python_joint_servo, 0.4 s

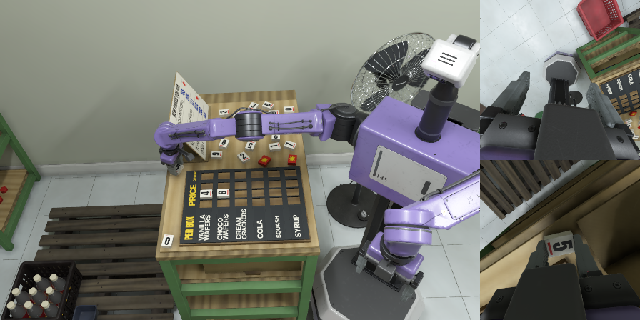R joints 102 40 -50 48 59 -71 21, 361 -764 40, -10 -10 -99, -94 -31 12, 43. L joints 159 3 28 78 20 -102 58, 500 99 403, 0 0 -100, 0 -100 0, 94. Torso joints 786. Base. Camera 984 149 1262, -49 -45 -75, -64 77 -5
right.servo_j([1.777, 0.704, -0.866, 0.830, 1.027, -1.242, 0.362])
right.gripper.move(0.043)
left.servo_j([2.780, 0.046, 0.486, 1.359, 0.350, -1.784, 1.020])
left.gripper.move(0.094)
torso.move(0.786)
base.move(0.000, 0.000, 0.000)

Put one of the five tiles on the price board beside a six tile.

right.servo_j([2.100, 0.511, -0.951, 1.308, 0.959, -1.049, -0.357])
right.gripper.move(0.033)
left.servo_j([2.781, 0.046, 0.486, 1.361, 0.350, -1.784, 1.020])
